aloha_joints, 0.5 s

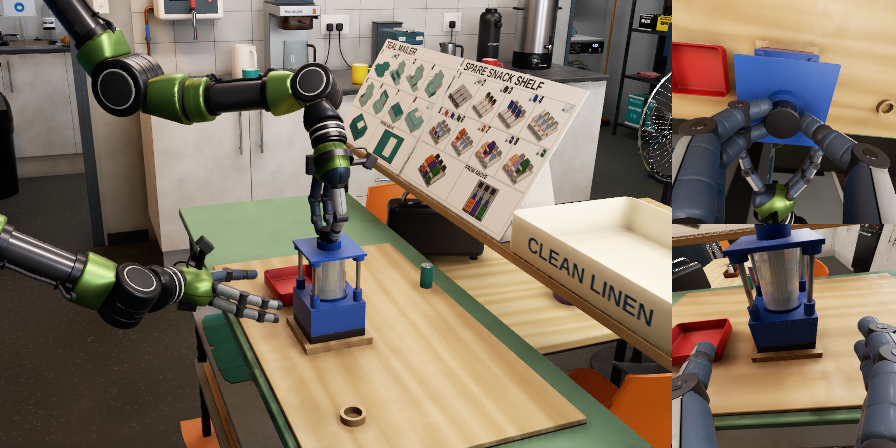R joints 4 -28 87 105 -46 -22, 425 -160 115, 96 0 -27, 0 -100 0, 126, tips 0 -75 146, 12 74 147, -12 74 147. L joints -33 30 68 33 -76 122, 550 -159 212, -1 1 -100, 0 -100 -1, 22, tips 0 20 144, 12 -19 145, -12 -18 145. Torso joints 845. Base. Camera 166 -1205 644, 33 88 -35, 94 -35 1
[-0.583, 0.516, 1.188, 0.584, -1.324, 2.126, 0.17, 0.000, 0.020, 0.144, 0.012, -0.019, 0.145, -0.012, -0.018, 0.145, 0.068, -0.490, 1.510, 1.835, -0.796, -0.390, 1.00, 0.000, -0.075, 0.146, 0.012, 0.074, 0.147, -0.012, 0.074, 0.147, 0.845, 0.000, 0.000, 0.000]

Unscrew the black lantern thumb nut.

[-0.661, 0.425, 1.334, 0.119, -1.067, 2.968, 0.05, 0.000, 0.003, 0.138, 0.012, -0.007, 0.142, -0.012, -0.006, 0.141, 0.066, -0.490, 1.510, 1.838, -0.794, -0.392, 1.00, 0.000, -0.075, 0.146, 0.012, 0.074, 0.147, -0.012, 0.074, 0.147, 0.845, 0.000, 0.000, 0.000]
